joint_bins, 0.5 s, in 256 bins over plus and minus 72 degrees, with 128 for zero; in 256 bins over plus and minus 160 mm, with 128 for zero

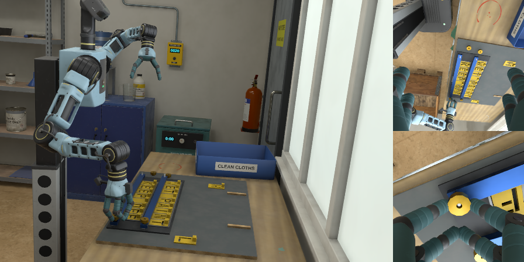R joints -26 26 45 100 38 -92 -93, 246 -564 52, 8 -2 -100, 52 86 2, 19, tips 18 -17 130, 19 19 131, -19 6 126, -19 -5 126. L joints 149 66 -114 132 -44 80 64, 302 140 444, -1 -34 -94, 100 0 -1, 112, tips 19 66 131, 19 -66 131, -19 -66 131, -19 66 131. Torso joints 846. Base. Camera 330 -1801 652, 12 97 -23, 99 -10 7

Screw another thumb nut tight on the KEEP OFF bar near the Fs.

148 109 141 131 94 116 216 11 128 128 128 128 128 128 128 128 129 128 127 129 128 128 128 128 128 128 128 255 128 128 128 128 128 128 128 128 128 128 128 128 128 128 128 128
